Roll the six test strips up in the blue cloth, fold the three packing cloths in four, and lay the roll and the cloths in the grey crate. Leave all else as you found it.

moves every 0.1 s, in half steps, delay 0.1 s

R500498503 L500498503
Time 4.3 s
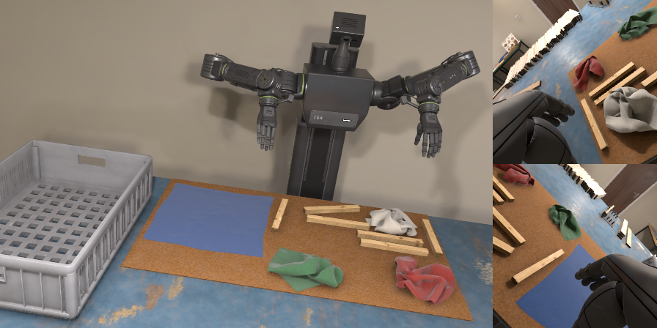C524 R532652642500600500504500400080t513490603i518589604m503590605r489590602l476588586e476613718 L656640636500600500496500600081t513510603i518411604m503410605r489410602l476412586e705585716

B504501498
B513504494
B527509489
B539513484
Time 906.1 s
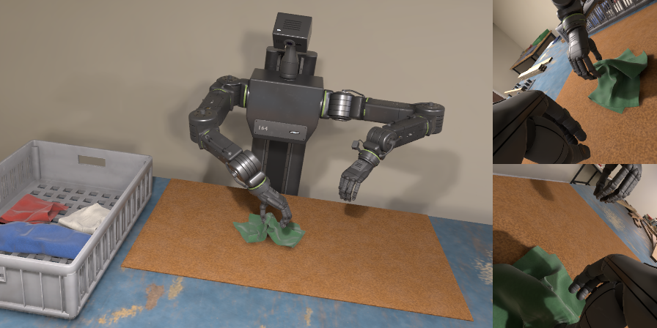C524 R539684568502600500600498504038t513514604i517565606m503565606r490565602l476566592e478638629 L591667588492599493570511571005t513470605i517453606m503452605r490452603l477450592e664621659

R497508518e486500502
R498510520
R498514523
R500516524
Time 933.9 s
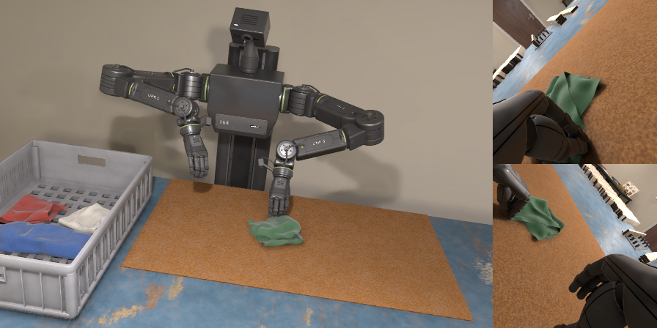C524 R478669606500600500551500414040t513513605i518566605m503566605r490566602l477568592e398618659 L540695599499600494512507599000t512463605i518457606m504462605r489462602l477460592e613630644

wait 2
Lt502486494i499509496m500503498
Lt502478490i498513494m500505497
Lt503477489i498514494m501506497
hold
Lt503485493i496509496
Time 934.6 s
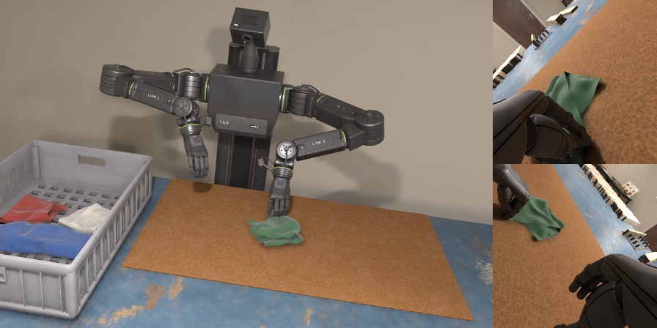C524 R478669606500600500551500414040t513513605i518566605m503566605r490566602l477568592e398618659 L540695599499600494512507599000t513454602i520461605m504464604r489462602l477460592e613630644

hold
Li498512494
hold
L500496500m500498501
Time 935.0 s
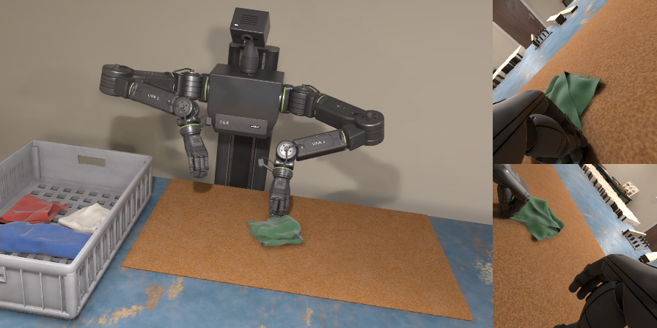C524 R478669606500600500551500414040t513513605i518566605m503566605r490566602l477568592e398618659 L540696600499600494511507599000t510456603i516460605m504469601r489462602l477460592e613630644

L500490500497502500500
L501482498t505484492m500499501
L501476496497504500500
L502474494497504500500e507482505
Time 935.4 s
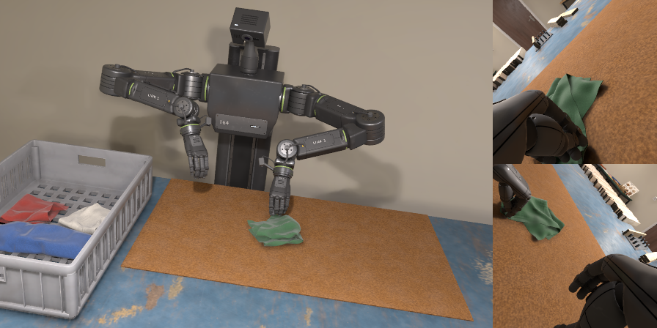C524 R478669606500600500551500414040t513513605i518566605m503566605r490566602l477568592e398618659 L540694599499600492512508599000t510454602i516459605m504468601r489462602l477460592e614630645

L502472494497506500500
L502472494497506500500
L502474494497506500500
L502474494497506500500t503509503i501499501m499490504r500496500l500496500
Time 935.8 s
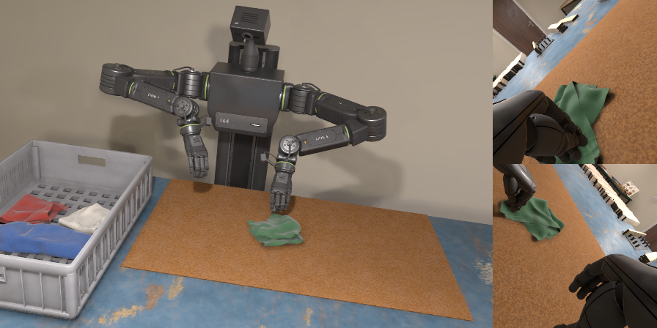C524 R478669606500600500551500414040t513513605i518566605m503566605r490566602l477568592e398617659 L540689598498600491516509598000t510454602i516459605m504468601r489462602l477460592e615627646

L501478496t502509502i502499501m499489504
L500482497i502499500m498489503
L500488500498502499500t500508501i502500500
L500494500t500507501
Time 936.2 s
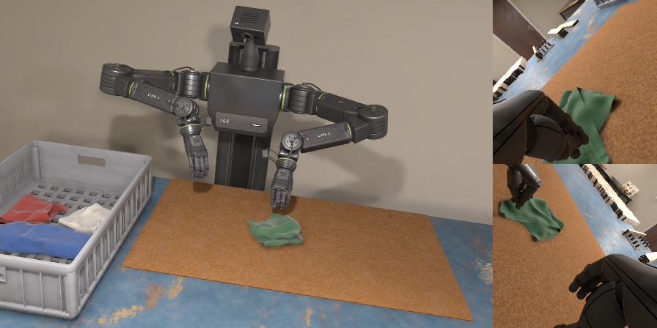C524 R478669606500600500551500414040t513513605i518566605m503566605r490566602l477568592e398617659 L540686597498599490518510598000t511455601i519458605m504467600r489458602l477457592e616625647

Lt499506501i501500500m498492505
Lt499504501i501500500
Lt499504501m497492505
L500500503t498505501r500499500l500499500
L499504504502498501500t498513502i502493502m496486506r500493501l499494500
L500508507504496501500t497524503i502483504m496475507r500485501l498485501
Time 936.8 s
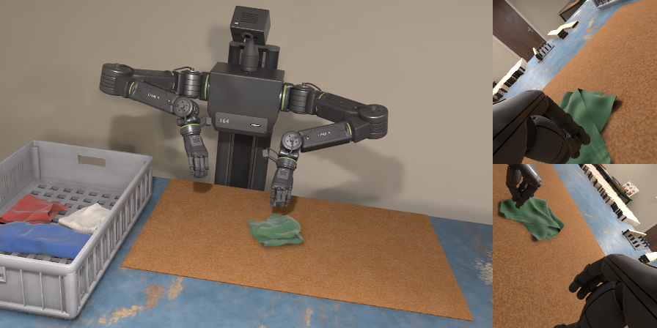C524 R478669606500600500551500414040t513513605i518566605m503566605r490566602l477568592e398617659 L540686596498599490518510598000t512456600i520460605m504467599r489457602l477456592e616625647

L499510509506494499500t497530502i502476503m496471506r499483501l500481500
L500512510506494499500i500480502r500489500
L499512509506494499500t500513500m500489500r501496499l501491499
L500512510506494499500t501505501i499492499r501496499
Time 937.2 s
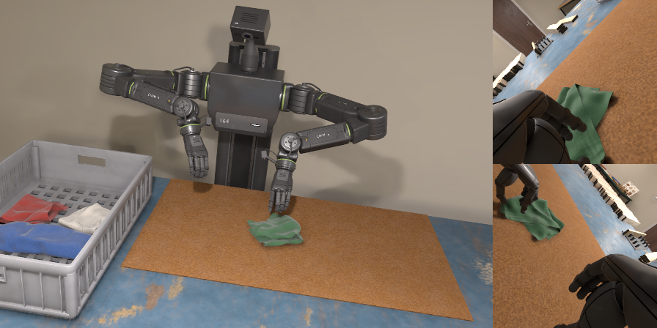C524 R478669606500600500551500414040t513513605i518566605m503566605r490566602l477568592e398617659 L540688598499600493515507599031t509483602i521440609m500439605r489440603l477437592e615626646

L499512509506494499500i499493499m501498500r500496499
L499512509t501500501i499494498
L500512507503496500500t501499501i499496498m501500500r500498500
L501514506t501499501i499498498m501500500
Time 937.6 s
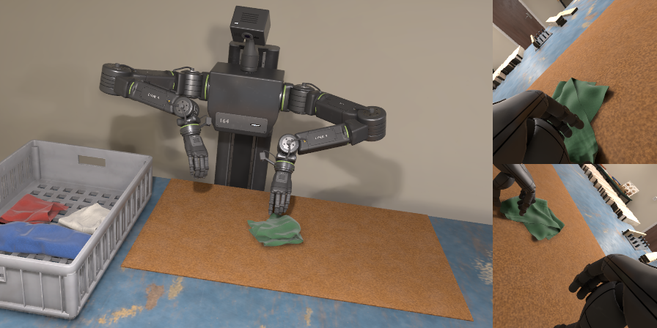C524 R478669606500600500551500414040t513513605i518566605m503566605r490566602l477568592e398617659 L540690599499600496512504599038t510486603i520435608m501436605r489437602l477434592e614627645

L499514504t501499501i499501498m501500500
L499514502
L499514502t502500501i499502499m501501500
L500514503
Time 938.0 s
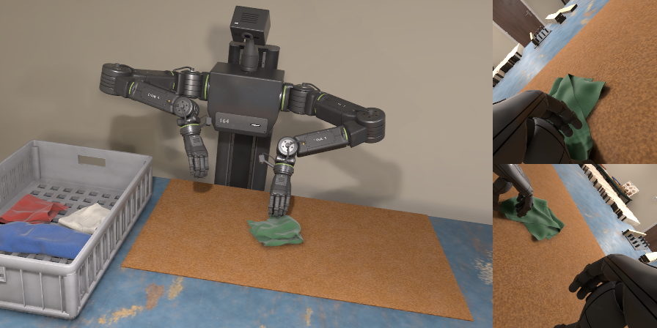C524 R478669606500600500551500414040t513513605i518566605m503566605r490566602l477568592e398617659 L540692599500600496511504599037t511485604i518436606m502436605r489436602l477434592e614628645

L500514503
L500512503
hold
hold
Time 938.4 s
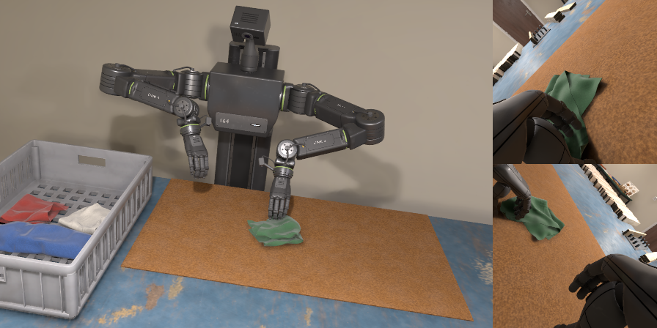C524 R478669606500600500551500414040t513513605i518566605m503566605r490566602l477568592e398617659 L540695600500600496511504599036t513486605i518436606m503437605r489436602l477434592e613629645

hold
Lt500499500i500502500m500501500r500502500
L500500503t500495500i500506500m500505500r500505500l500504500
L499500504r500505500
L501500506t500495500i500506500m500505500r500505500l500504500
L501500506t500495500i500506500m500505500r500505500l500505500
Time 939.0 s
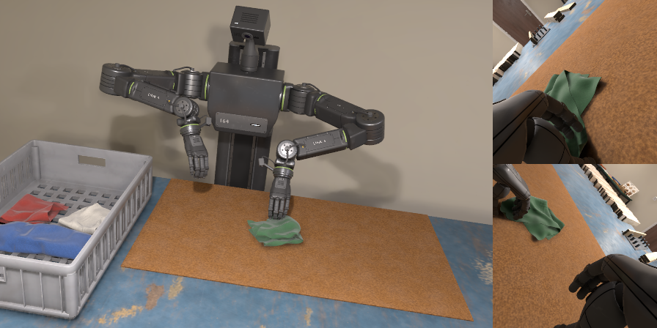C524 R478669606500600500551500414040t513513605i518566605m503566605r490566602l477568592e398617659 L540695600500600496511504599030t513483605i518441606m503440605r489440602l477437592e613630645

Lt500495500i500506500m500505500r500505500l500505500
L499500504t500494500i500506500m500505500r500506500l500505500
L499500504t500494500i500507500m500505500r500506500l500505500
L501500506t500494500i500507500m500505500r500506500l500506500
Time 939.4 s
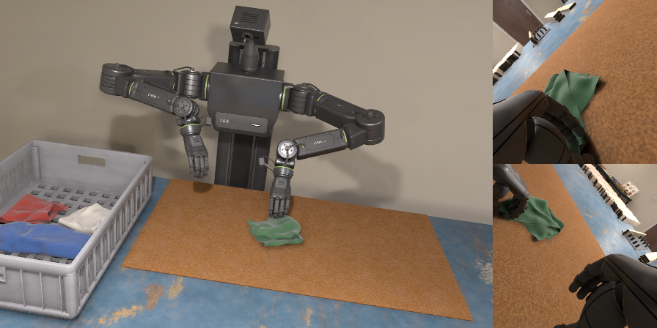C524 R478669606500600500551500414040t513513605i518566605m503566605r490566602l477568592e398617659 L540695600499600496511504599019t513479605i518448606m503446605r489446602l476443592e614630645

L501500506t500493500i500507500m500505500r500506500l501506500
L501500506t500493499i500507499m500505500r500506500l501506500
Lt500492499i500508498m500505500r500506500l500506500
L501500506t500493499m500506500r500506500l500506500
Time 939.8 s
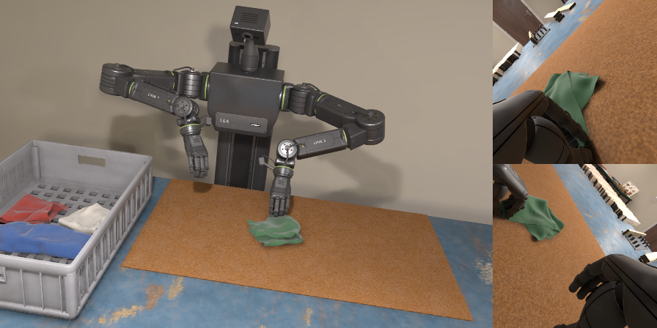C524 R478669606500600500551500414040t513513605i518566605m503566605r490566602l477568592e398617659 L540695601499600496511504599006t513472605i518456606m503452605r489454603l477450592e614630645

Lm500506500r500506500l500506500
L500500507t500494500m500506500l500506500
Lt500494500m501505499
L501502506t500493499
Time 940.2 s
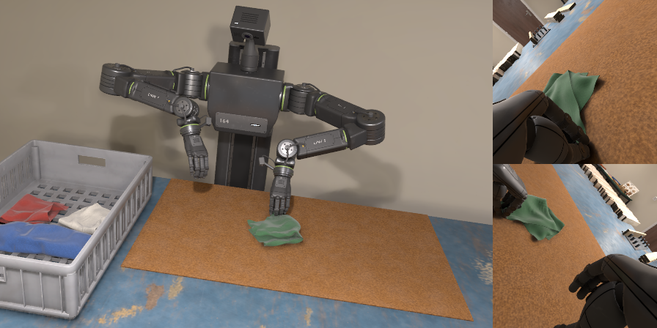C524 R478669606500600500551500414040t513513605i518566605m503566605r490566602l477568592e398617659 L540695601500600496511504599000t512468605i518460605m503458606r489461603l476457592e614630645

L501502506t501492499i499502499
Lt501491497i499505498m500504498
Lt501488496i499506498m500505498
Lm500506498
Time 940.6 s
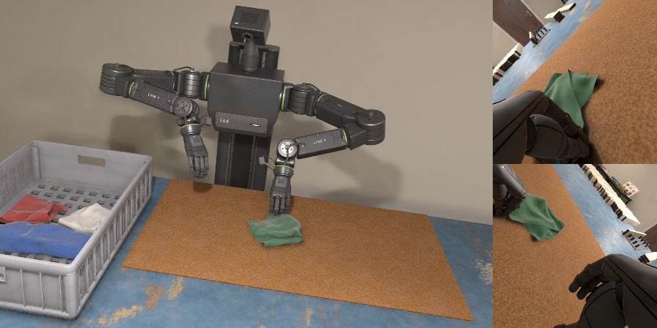C524 R478669606500600500551500414040t513513605i518566605m503566605r490566602l477568592e398617659 L540695602500600496511504599000t512466606i518460605m503458607r489462603l476460592e614630645

hold
hold
Li499505498
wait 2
Lt503484494i499507497m501506497
Lt503478491i498510495m502508496
hold
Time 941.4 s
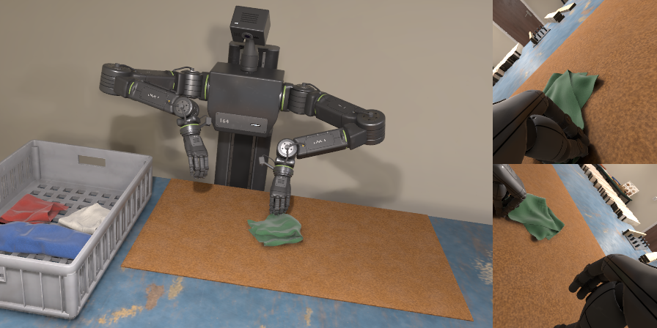C524 R478669606500600500551500414040t513513605i518566605m503566605r490566602l477568592e398617659 L540695602500600496511504599000t511465605i518461604m502460606r489462603l476460592e614630645

hold
Li496508496
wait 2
L498494499500502500500
L500488497
L500480493499504502500
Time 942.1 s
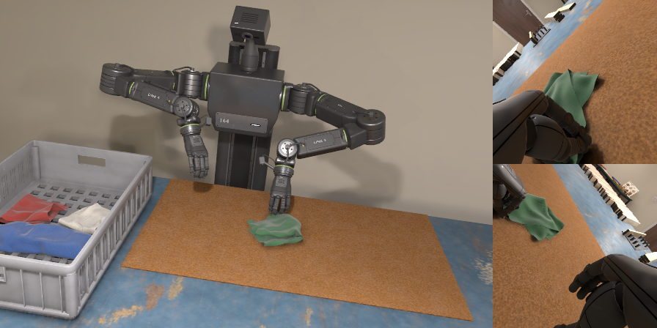C524 R478669606500600500551500414040t513513605i518566605m503566605r490566602l477568592e398617659 L541695602500600496512504599000t513463605i521462604m506459607r489462603l476460592e614630645

L500474493497504500500e507482505
L501472491497506500500
L502472494497506500500
L501474491497506500500
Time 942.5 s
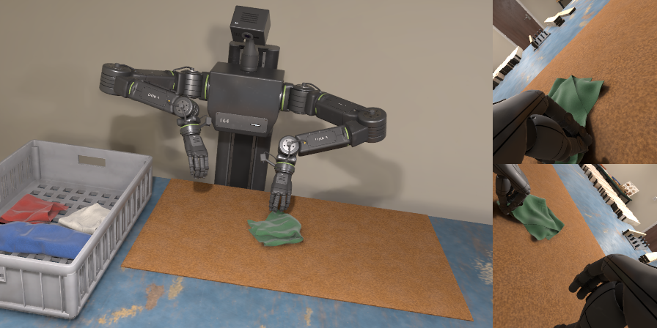C524 R478669606500600500551500414040t513513605i518566605m503566605r490566602l477568592e398617659 L541691601499600495514505599000t513463605i521462604m506459607r489462603l476460592e615627646

L501474491
L500476493497504500500
L501480496497504500500
L501486498
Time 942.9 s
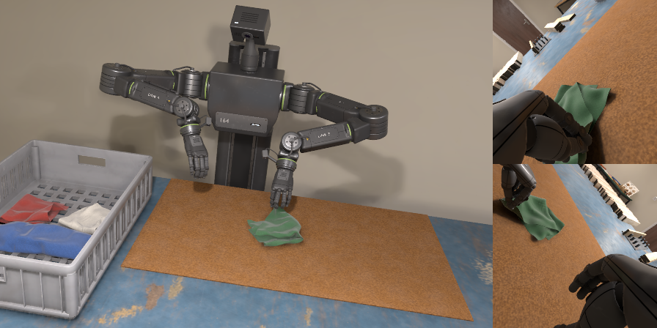C524 R478669606500600500551500414040t513513605i518566605m503566605r490566602l477568592e398617659 L541687599499600494517506598000t513463605i521462604m506459607r489462603l476460592e616626647

L500492500
hold
hold
hold
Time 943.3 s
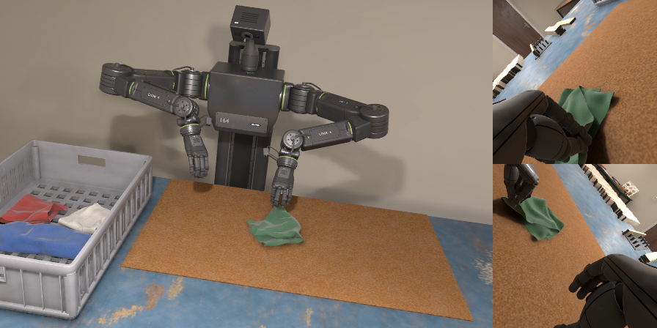C524 R478669606500600500551500414040t513513605i518566605m503566605r490566602l477568592e398617659 L541685598499600493518507598000t513463605i521462604m506459607r489462603l476460592e616625648

L503490495500502500500
L506482487
L508472479500504500500
L508466474497506500500
L510462473497506500500
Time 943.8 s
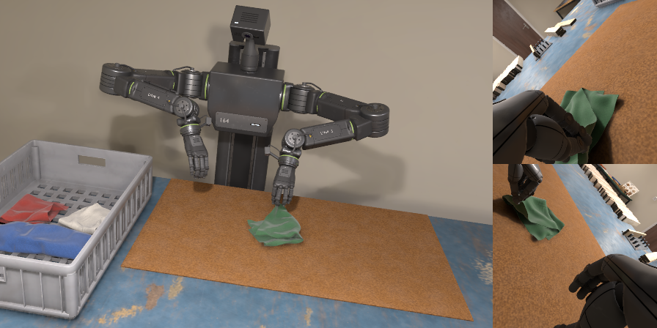C524 R478669606500600500551500414040t513513605i518566605m503566605r490566602l477568592e398617659 L542683596499600493519507598000t513463605i521462604m506459607r489462603l476460592e617624648

L511462471497506500500
L510462473500506500500
L511462471500506500500e502482504
L511462471500506500500e502482504
